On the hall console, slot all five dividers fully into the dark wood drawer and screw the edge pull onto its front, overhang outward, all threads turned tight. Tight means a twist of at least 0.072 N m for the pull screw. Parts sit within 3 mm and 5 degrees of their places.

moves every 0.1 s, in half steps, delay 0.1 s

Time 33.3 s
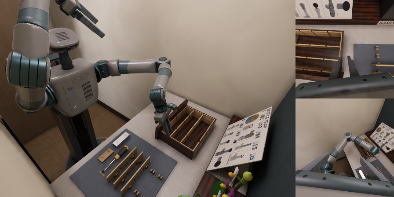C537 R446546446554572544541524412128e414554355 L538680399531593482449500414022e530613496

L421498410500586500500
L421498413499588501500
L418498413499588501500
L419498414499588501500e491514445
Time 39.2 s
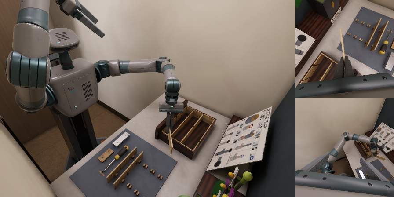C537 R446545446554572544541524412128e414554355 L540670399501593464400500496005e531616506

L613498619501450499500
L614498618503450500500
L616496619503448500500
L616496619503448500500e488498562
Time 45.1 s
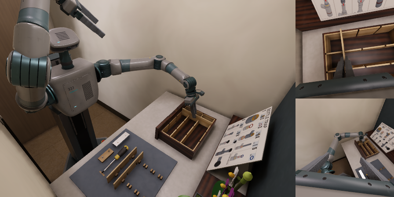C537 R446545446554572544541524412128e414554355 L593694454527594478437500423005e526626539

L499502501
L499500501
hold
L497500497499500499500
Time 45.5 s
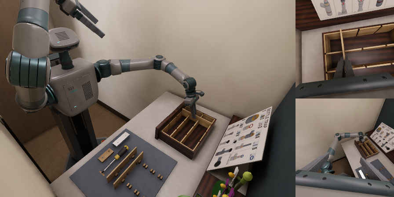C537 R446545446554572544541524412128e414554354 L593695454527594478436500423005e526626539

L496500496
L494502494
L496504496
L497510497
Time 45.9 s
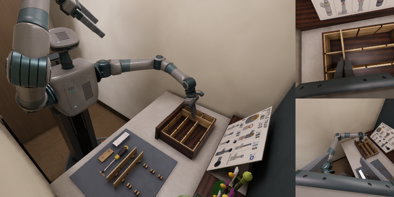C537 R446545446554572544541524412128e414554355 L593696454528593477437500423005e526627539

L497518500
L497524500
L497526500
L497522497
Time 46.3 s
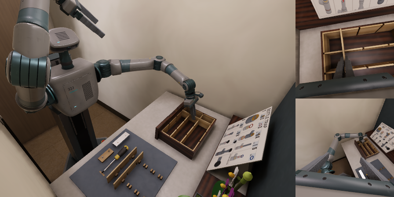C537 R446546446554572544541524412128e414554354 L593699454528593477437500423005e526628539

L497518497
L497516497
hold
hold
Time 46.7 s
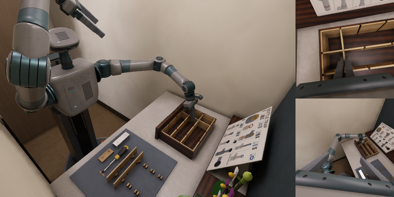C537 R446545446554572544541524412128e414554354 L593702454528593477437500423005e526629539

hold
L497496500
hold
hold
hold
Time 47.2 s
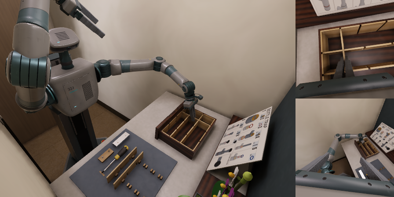C537 R446546446554572544541524412128e414554354 L593702454528593477437500423005e526629539

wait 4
L497496500500500500517
hold
hold
hold
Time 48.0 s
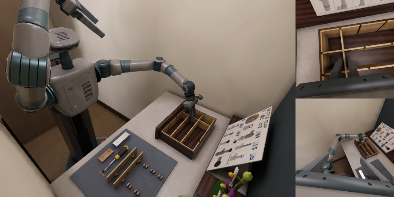C537 R446545446554572544541524412128e414554355 L593702454528593477437500423022e526629539

L497494500
L497484500
L497464497
L497430497
L490400493500502500500
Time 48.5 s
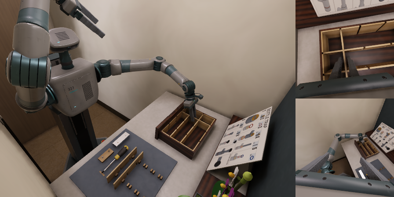C537 R446546446554572544541524412128e414554355 L593700454528593477437500423022e526629539

L471386476500512500500
L443392452500522500500
L411424422500536500500
L385458402501544499500e509482469
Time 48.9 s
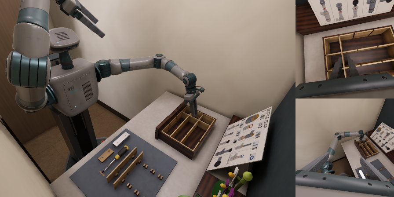C537 R446545446554572544541524412128e414554355 L590684450526593475433499426022e526623539

L372482388501550499500e512490458
L366494385500552500500e513492451
L363498385500554500500
L363498385501554501500
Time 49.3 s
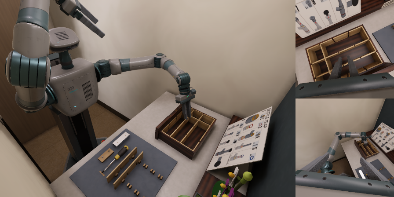C537 R446546446554572544541524412128e414554354 L571680434520593470416501446022e527621533

L362498383501554501500
L363498385501554501500
L363498385499554501500e513500404
L362498386499554501500e509494400
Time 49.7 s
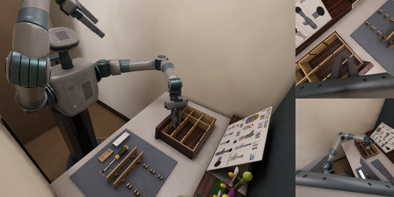C537 R446546446554572544541524412128e414554354 L549679415510594466404501473022e530620522

L362496386499554501500e506496394
L363498388500554500500
L363496388500554500500
L363500388500554500500
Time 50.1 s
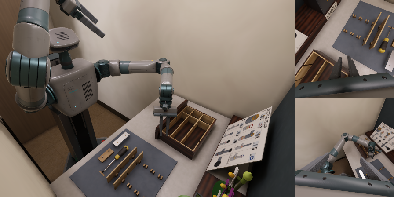C537 R446545446554572544541524412128e414554355 L528679396499594465400501503022e531619505

L363498388500554500500
L363498388500554500500
L364498389500554500500e465500358
L369504393500552500500
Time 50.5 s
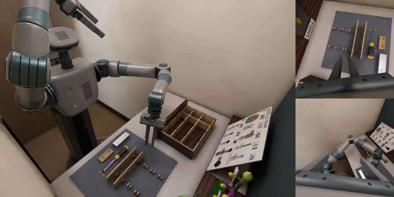C537 R446546446554572544541524412128e415554354 L506680378489594467406501533022e529620483

L388524411500544500500
L413544431500534500500
L447556460499520501500
L472552480
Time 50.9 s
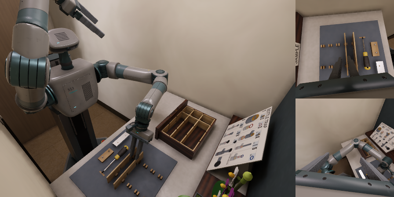C537 R446545446554572544541524412128e414554355 L487683362481594472417500556022e523622463

L489534494
hold
hold
hold
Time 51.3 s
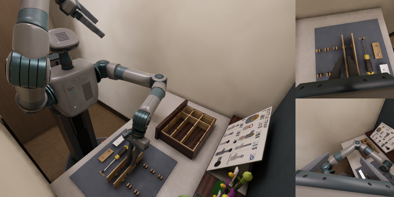C537 R446545446554572544541524412128e414554355 L484690360479594472420500560022e521627460

hold
hold
hold
L500498503
L501498504
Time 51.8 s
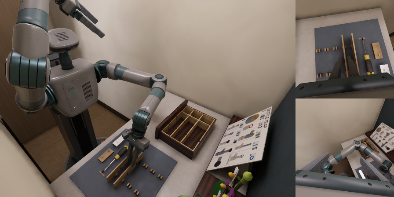C537 R446545446554572544541524412128e414554355 L484690359479594472420500560022e521627460

hold
hold
hold
L499502501
L499512501
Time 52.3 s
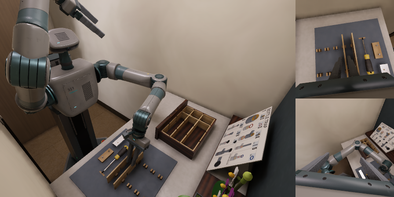C537 R446545446554572544541524412128e414554355 L484690360479594472420500560022e522627460

L499524501
L499542501
L499556501
L497558503
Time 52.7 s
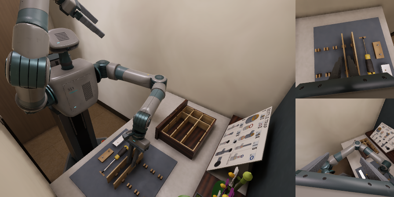C537 R446545446554572544541524412128e414554355 L485693360479594472420500560022e522629460

L497550503
L499530501
L499516501500500500478
hold
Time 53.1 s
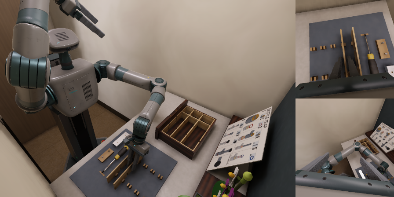C537 R446545446554572544541524412128e414554355 L484702360479594472420500560022e521634460

hold
hold
L499496501
L499484501
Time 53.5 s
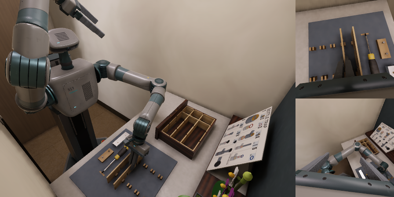C537 R446545446554572544541524412128e414554355 L484703360479594472420500560005e521635460

L499466501
L499434501
L500406503
L503382506
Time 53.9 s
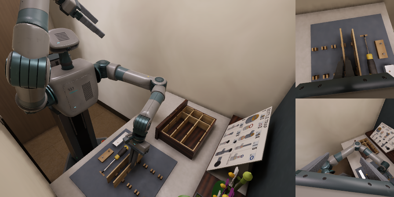C537 R446546446554572544541524412128e414554355 L485697360479594472420500560005e521632460

L510368513501498499500
L533376532500486500500
L561396555500470500500
L594432579500456500500e532452599
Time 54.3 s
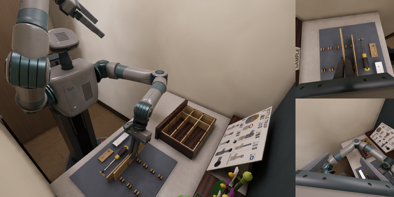C537 R446545445554572544541524412128e414554355 L488677363481594471418500557005e522621462

L617462598500446500500
L628482609500442500500
L631494612500440500500
L631496612500438500500
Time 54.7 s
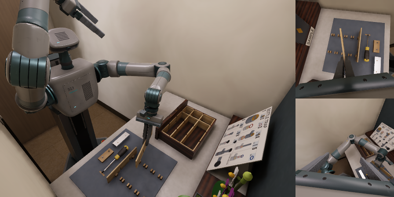C537 R446546446554572544541524412128e414554355 L506670378490594466405500530005e528615481

L633498611501438499500
L633498611501438499500
L634498612501438499500e501496608
L634498612500438500500e497496600
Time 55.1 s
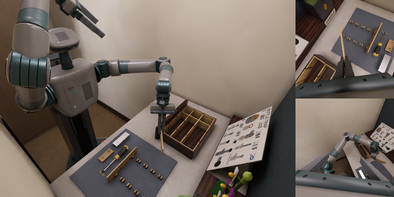C537 R446545446554572544541524412128e414554355 L528670396502594465400500496005e530615502

L636496611500438500500
L636496611501438501500
L636496611504438501500
L636498611504438501500
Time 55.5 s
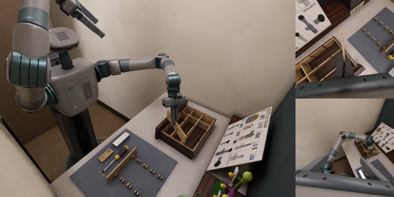C537 R446545446554572544541524412128e414554355 L550670414513594468408499462005e530615518

L634498609506438500500e491494545
L626502604506440500500e494496531
L612506592504446501500
L578520566504462501500
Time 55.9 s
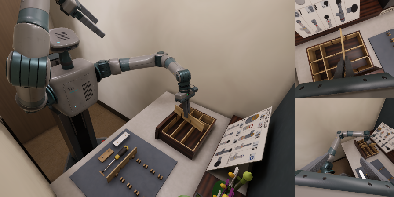C537 R446546446554572544541524412128e414554355 L572671432521595476426499433005e528614527

L546528539
L518524519501492499500
hold
L499502501
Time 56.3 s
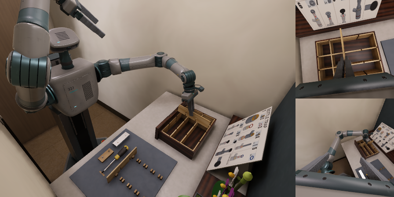C537 R446546446554572544541524412128e414554355 L580675439523595480435500424005e528616528

hold
hold
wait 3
L496496499
L494496497
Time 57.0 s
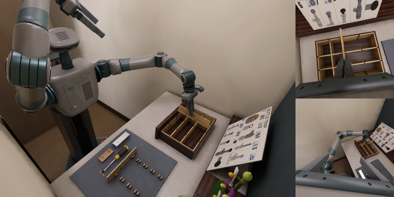C537 R446546446554572544541524412128e414554355 L581675439523595480435500424005e528616529

hold
L494496497
hold
hold
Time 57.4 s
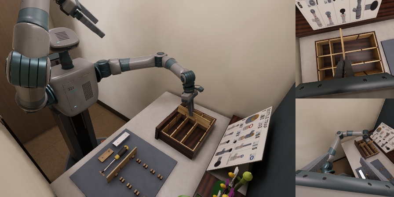C537 R446546446554572544541524412128e414554355 L580675438523595480435500424005e528616529

hold
L497506500
L497516500
L497530500
L497540500
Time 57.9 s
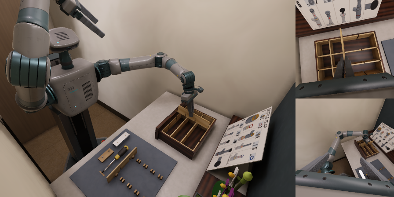C537 R446545446554572544541524412128e414554355 L580677438523595480435500424005e528617529

L497542500
L497534500
L497524500501500501500
L497514500
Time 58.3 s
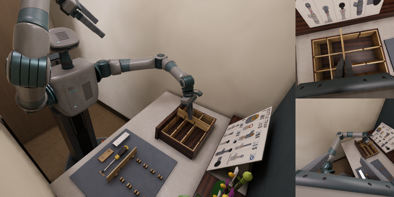C537 R446546446554572544541524412128e414554355 L580683438523595480435500424005e528620529

L497506500501498501500
L499502501500496500500
L500502503
L501502504500496500500
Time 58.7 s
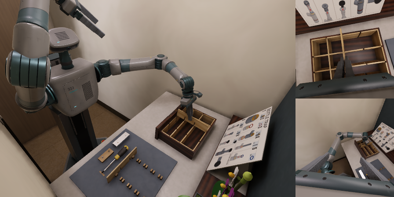C537 R446545446554572544541524412128e414554355 L580685438523595480435500424005e528621529

L500506500
L499508496500500497500
L499508496499500496500
L499506496
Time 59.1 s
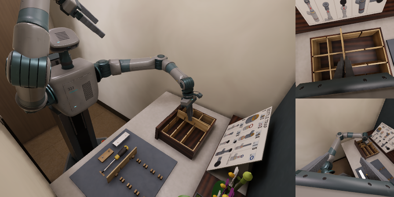C537 R446546446554572544541524412128e414554355 L581686438524595480436500423005e528621529

L499504496497500497500
L497502494
L496502493499498499500
L496500493499496499500
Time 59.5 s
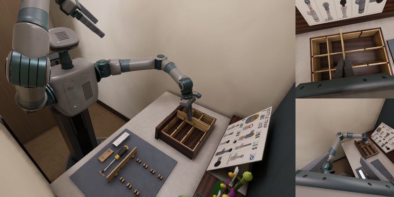C537 R446545446554572544541524412128e414554355 L580687438525595479437500423005e528622529

L497504494499498499500
L497506497497500497500
L497510500497502497500
L497512500496502496500
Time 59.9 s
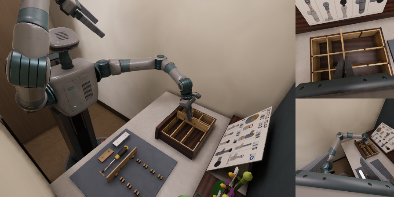C537 R446545446554572544541524412128e414554354 L580688438526594480437501422005e528622529

hold
L497502500
hold
hold
